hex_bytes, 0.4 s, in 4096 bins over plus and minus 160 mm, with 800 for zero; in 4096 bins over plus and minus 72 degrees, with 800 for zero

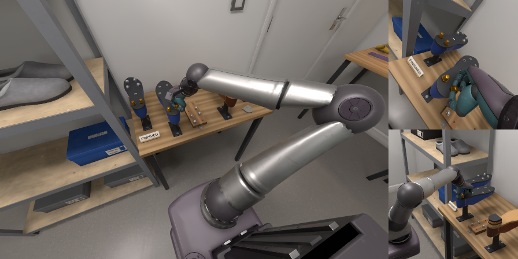R -76 459 470, 1 100 0, -70 1 71, 4, tips 18 33 106, 19 61 109, 6 43 69, -10 40 62, -21 40 56. Base. Camera 627, 0 79 61, 100 0 0

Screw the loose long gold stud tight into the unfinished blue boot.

80E7E28058087FBCA9FFF8008008008008008008088017DD80280D7D17F38077E0800800800
